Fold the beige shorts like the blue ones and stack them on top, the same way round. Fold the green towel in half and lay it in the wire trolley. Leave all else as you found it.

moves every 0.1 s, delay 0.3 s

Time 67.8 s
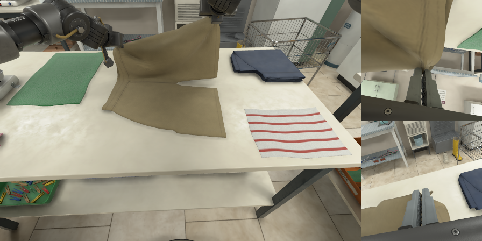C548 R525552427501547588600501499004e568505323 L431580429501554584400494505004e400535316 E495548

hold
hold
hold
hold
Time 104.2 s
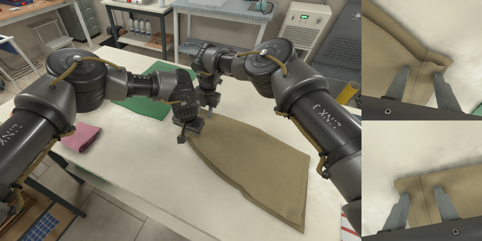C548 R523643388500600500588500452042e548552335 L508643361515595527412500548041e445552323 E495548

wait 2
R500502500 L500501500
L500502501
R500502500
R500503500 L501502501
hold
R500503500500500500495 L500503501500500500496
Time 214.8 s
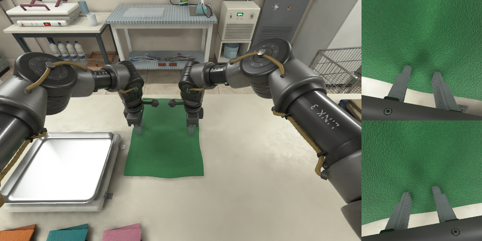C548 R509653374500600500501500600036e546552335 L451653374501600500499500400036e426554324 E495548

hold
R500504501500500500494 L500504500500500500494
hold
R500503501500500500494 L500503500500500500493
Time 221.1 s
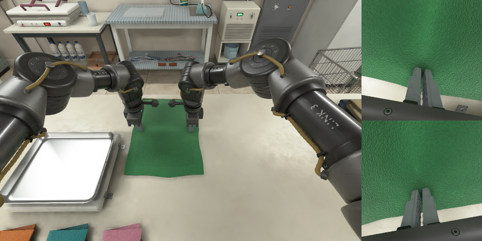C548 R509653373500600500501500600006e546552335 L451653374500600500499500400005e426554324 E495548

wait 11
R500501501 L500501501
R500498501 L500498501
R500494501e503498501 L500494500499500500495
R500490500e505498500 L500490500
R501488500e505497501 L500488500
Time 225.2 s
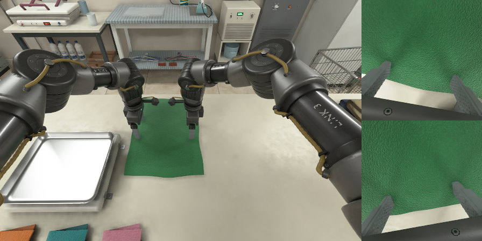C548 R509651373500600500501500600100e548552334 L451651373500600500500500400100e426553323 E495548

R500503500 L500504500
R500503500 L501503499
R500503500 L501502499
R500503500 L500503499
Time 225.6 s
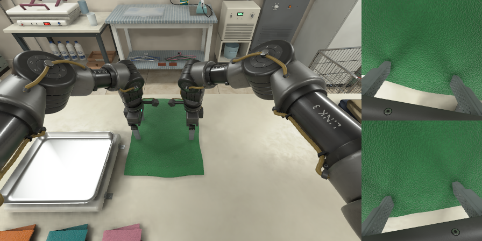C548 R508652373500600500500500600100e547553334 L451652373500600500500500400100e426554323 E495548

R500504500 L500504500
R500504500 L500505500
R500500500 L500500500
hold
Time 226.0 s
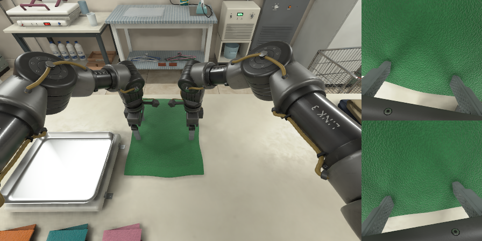C548 R508653374500600500500500600100e547554335 L451653374500600500500500400100e426554324 E495548

hold
hold
hold
hold
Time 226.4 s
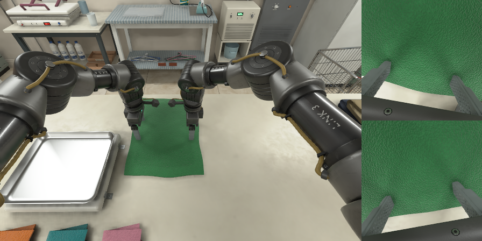C548 R508652373500600500500500600100e547553334 L451652373500600500500500400100e426554323 E495548

hold
R500502500 L500502500
R500503500 L500503500
hold
R500503500
L500503500
R500504500500500500495 L500504500500501500494
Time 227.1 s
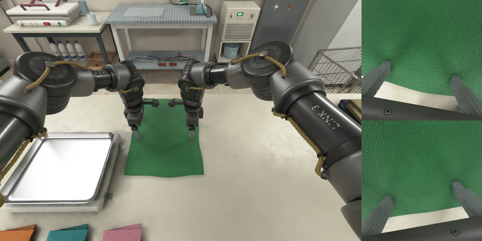C548 R508652374500600500500500600100e547553334 L451652373500600500500500400100e426554324 E495548

hold
R500503500
hold
R500504500500500500495 L499503501500500500495
hold
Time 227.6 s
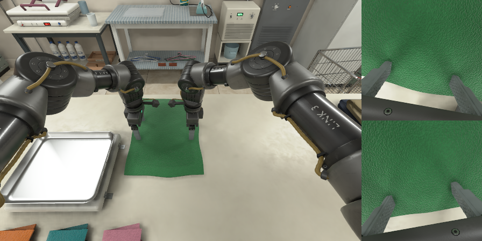C548 R508653374500600500500500600095e547554335 L451653374500600500499500400095e427554324 E495548

L500504501
hold
R500503501500500500495 L499503501500500500495
R500504501
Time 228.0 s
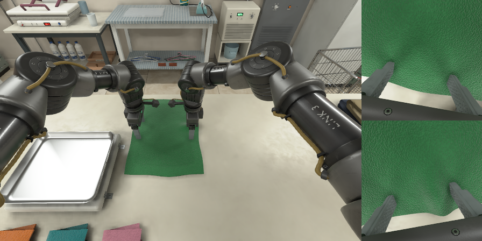C548 R508653374500600500500500600090e547554335 L451653373500600500499500400090e426554324 E495548

R500504501 L499504501
hold
R500504501500500500494 L500504501500500500494
hold
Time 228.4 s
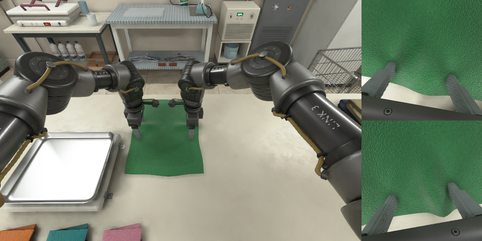C548 R508653374500600500500500600085e547554335 L451653374500600500499500400085e426554324 E495548

hold
hold
R500503501500500500495 L500503501500500500495
R500504501
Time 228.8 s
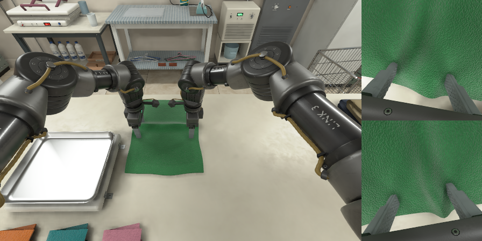C548 R508653374500600500500500600080e547554335 L451653374500600500499500400080e427554324 E495548

L499504501
hold
R500504501500500500494 L500504501500500500494
hold
hold
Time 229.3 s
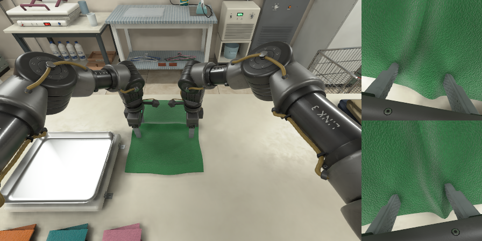C548 R508653374500600500500500600075e547554335 L451653374500600500499500400075e426554324 E495548

hold
R500504500500500500495 L500503501500500500495
hold
L499504501
R500503501
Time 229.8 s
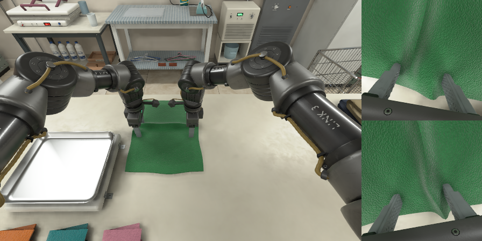C548 R508653374500600500500500600065e547554335 L451652374500600500499500400065e426554324 E495548

R500503501500500500495 L499504501500500500494
R500504501
hold
hold
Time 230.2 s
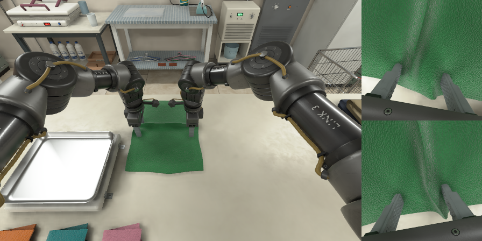C548 R508653374500600500500500600060e547554335 L451652374500600500499500400060e426554324 E495548

R500504500500500500495 L500503501500500500495
hold
L500504501
hold
R500504501500500500494 L499504500500500500495
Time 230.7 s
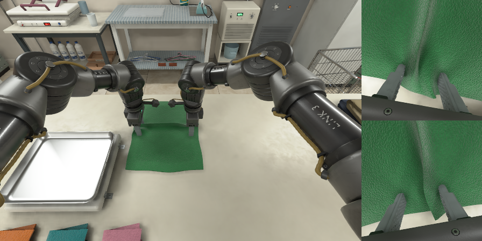C548 R508653374500600501500499600055e548554335 L451652374500600501499501400055e426554324 E495548

hold
hold
hold
hold
hold
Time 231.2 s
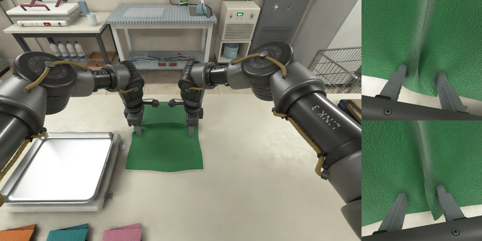C548 R508653374500600501500500600050e547554335 L451652374500600501499501400050e426554324 E495548

R500503501500500500495 L500504501499500500494
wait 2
L499503500500500500500
R500504501500500499494 L499503500500500500495
hold
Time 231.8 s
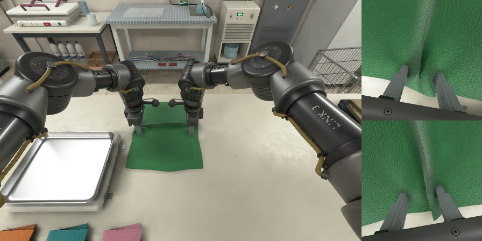C548 R508653374499600500500500600046e547554335 L451652374500600500499500400045e427554324 E495548

R500503500500500500500 L499504501
hold
R500504501500500500494 L499504501500500500495
L499503500
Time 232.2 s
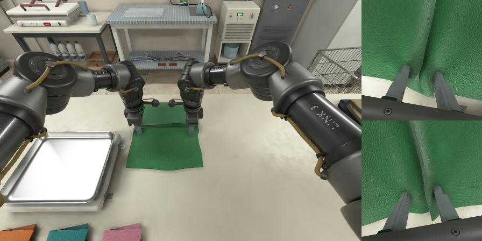C548 R508653374500600501500499600041e547554335 L452652374500600500499500400040e426554324 E495548

hold
hold
R501503501500500500494 L499504501500500500494
hold
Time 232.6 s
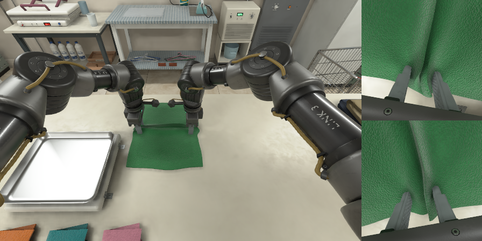C548 R508653374500600501500499600036e547554335 L451652374500600501499501400035e426554324 E495548

hold
L499503501
R501504501500500500494 L499503501500500500495
hold
R501503500
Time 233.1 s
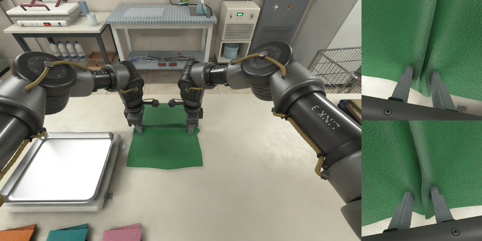C548 R508653374500600501500499600031e547554335 L452652374501600501499501400030e426554324 E495548

hold
R501504501500500499495 L499504501499500501495
hold
R501503501 L499503500
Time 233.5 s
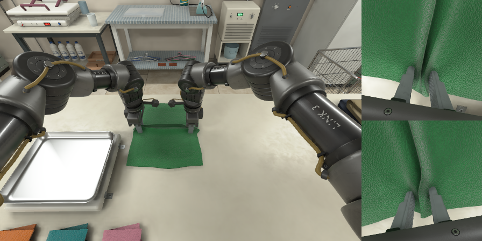C548 R508652374499600501500499600025e548553335 L452652374501600501499501400025e426554324 E495548

L499503500500500500500
R501503501500500500494 L499503501500500500494
hold
R501504500 L498504500
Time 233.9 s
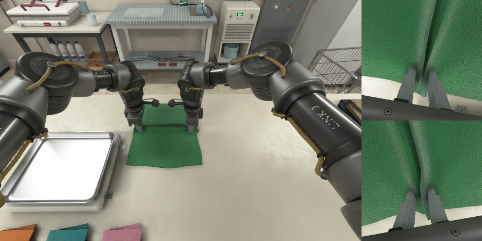C548 R508652374500600501500499600021e547554335 L452652374500600500499500400020e426554324 E495548

hold
R501503500499500500492 L499503500500500500493
R501503500499500500492 L499503501500500500493
R501504500500501499495 L498503501500500500495
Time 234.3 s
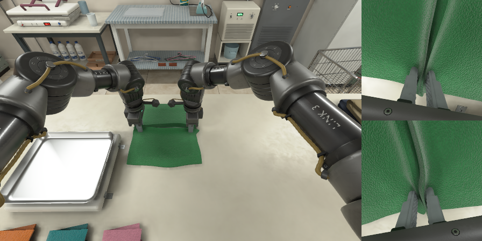C548 R508652374500600501500499600016e547553335 L452652374500600500499500400015e426554324 E495548

R501503500500501499495 L498503501500500501495
hold
hold
R501504501 L498504500
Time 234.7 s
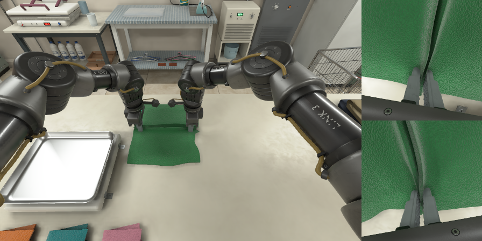C548 R508652374500600501501499600008e547553335 L452652374501600501499501400008e426554324 E495548

hold
hold
hold
R502501501499499500500 L498501500499499500500
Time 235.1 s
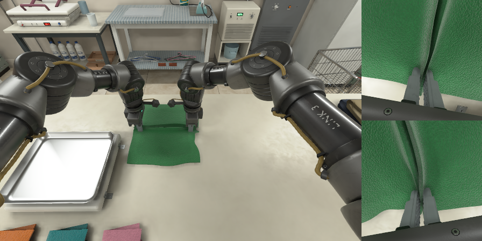C548 R508652374500600501501499600008e547554335 L452652374500600501499501400008e426554324 E495548

R502498501 L498497501498498500500
R502493501 L498493501
R502488500 L498488500
R502483499 L498483499
R502480499 L498480500
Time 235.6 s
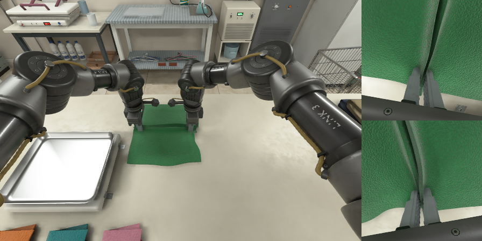C548 R508652373500600500500500600008e547553334 L452652373501600499500499400008e426554323 E495548

R502478500 L498478501
R502476501 L498476500
R502474500 L498474500
R502473500 L498474500
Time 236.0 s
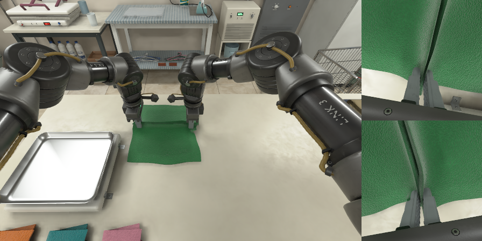C548 R508644373500600500500500600008e549547334 L452644373501600499500499400008e425548323 E495548

R502473500 L498473500
R502474500 L499473500
R502474500 L499474500
R502474500 L498474500
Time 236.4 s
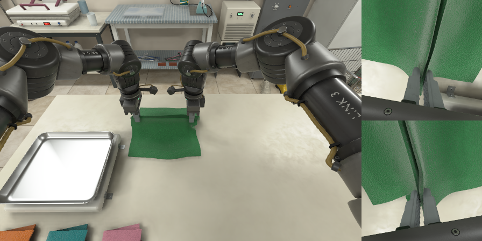C548 R508634373499600500500500600008e550540334 L451634373501600499500499400008e424541323 E495548

R502474500 L498474500
R502473499501500499500 L499473499501499501500
R503473499502499499500 L500474497502499501500
R504473498503499500500 L501473496504498501500
